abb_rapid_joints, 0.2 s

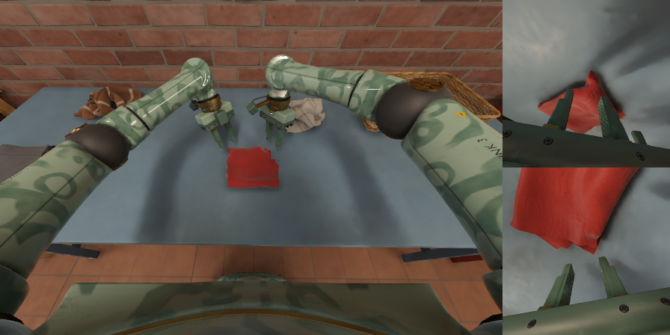R joints 95 9 -99 54 132 -105 -50, 576 -79 63, -18 0 -98, 78 61 -15, 38. L joints 78 14 -64 57 124 -119 -57, 567 86 63, -27 -27 -92, 70 -71 1, 38. Torso joints 275. Base. Head 0 56. Camera 164 0 498, 56 0 -83, 0 -100 0
T_ROB_R: MoveAbsJ [95.0,8.5,-99.0,53.7,132.1,-104.9,-50.0], vmax, fine, tool0;
T_ROB_R: g_MoveTo 38.2;
T_ROB_L: MoveAbsJ [78.1,14.4,-64.2,56.7,124.1,-119.2,-56.5], vmax, fine, tool0;
T_ROB_L: g_MoveTo 37.6;
Set_torso [275.3];
Set_base [0.0,0.0,0.0];
Set_head [0.1,56.0];

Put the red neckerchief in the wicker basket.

T_ROB_R: MoveAbsJ [97.5,12.2,-100.5,61.3,131.4,-101.9,-42.5], vmax, fine, tool0;
T_ROB_R: g_MoveTo 42.2;
T_ROB_L: MoveAbsJ [78.8,18.2,-66.1,65.7,122.1,-116.9,-46.3], vmax, fine, tool0;
T_ROB_L: g_MoveTo 41.6;
Set_base [0.2,0.1,0.0];
